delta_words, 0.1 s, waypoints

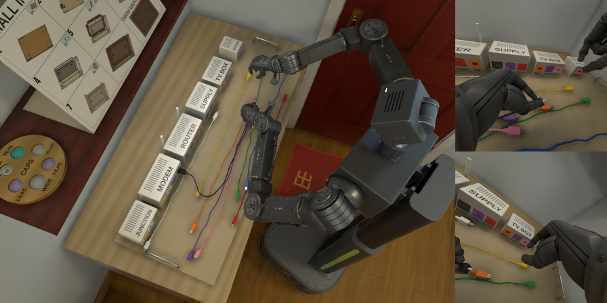R 144 1227 897, -14 99 9, -82 -17 55, 8, tips 13 25 104, 13 54 105, 6 37 63, -8 34 55, -18 33 50. L 138 1301 798, 26 63 73, 96 -12 -24, 0, tips 13 -31 104, 14 -44 104, 5 -37 56, -9 -35 50, -18 -34 45. Base. Camera 1397, 3 91 41, 100 -3 0

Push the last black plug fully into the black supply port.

R left 1 near 1 cw 1 close 1t501500500i500501500m500500499r500500500l501500500 L left 40 down 55 away 15 tipnear 4 tipleft 8t500497499i500503499m500500499r500500499l500500499 B500500500
